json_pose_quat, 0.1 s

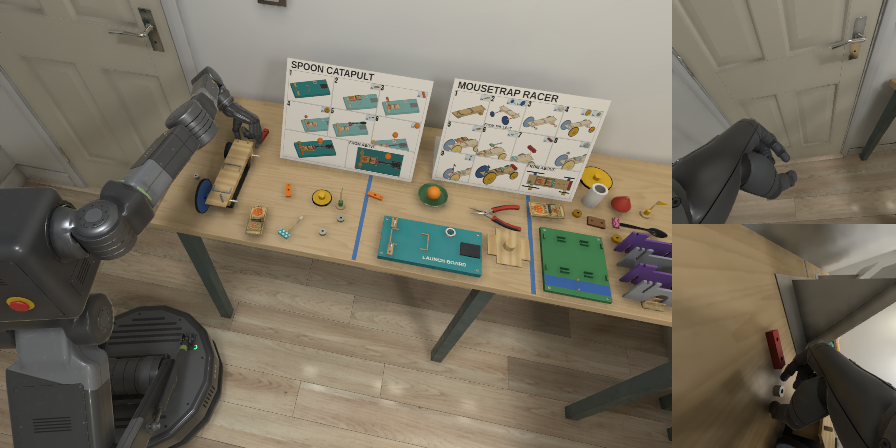R 542 -445 14, -53 0 -85, 0 -100 0, 19, tips 15 23 125, 15 70 126, 6 44 75, -10 40 66, -21 39 59. L 516 276 208, 0 -41 -91, -100 0 0, 5, tips 15 -32 125, 16 -61 126, 6 -43 74, -10 -40 66, -22 -39 59. Base. Camera -451 -641 1023, 55 -5 -83, -6 -100 2
{"right": {"position": [0.542, -0.445, 0.014], "rotation": [0.001, -0.961, 0.000, 0.275], "gripper": 0.019, "thumb": [0.015, 0.023, 0.125], "index": [0.015, 0.070, 0.126], "middle": [0.006, 0.044, 0.075], "ring": [-0.010, 0.040, 0.066], "little": [-0.021, 0.039, 0.059]}, "left": {"position": [0.516, 0.276, 0.208], "rotation": [0.148, 0.692, -0.690, 0.148], "gripper": 0.005, "thumb": [0.015, -0.032, 0.125], "index": [0.016, -0.061, 0.126], "middle": [0.006, -0.043, 0.074], "ring": [-0.010, -0.040, 0.066], "little": [-0.022, -0.039, 0.059]}, "base": [0.000, 0.000, 0.000]}

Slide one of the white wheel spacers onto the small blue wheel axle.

{"right": {"rotation": [0.001, -0.962, 0.000, 0.275], "gripper": 0.009, "thumb": [0.015, 0.030, 0.125], "index": [0.015, 0.064, 0.126], "ring": [-0.010, 0.041, 0.066]}, "left": {"position": [0.516, 0.275, 0.208], "rotation": [0.148, 0.692, -0.691, 0.147], "thumb": [0.016, -0.032, 0.125], "middle": [0.006, -0.044, 0.075], "little": [-0.021, -0.039, 0.060]}}
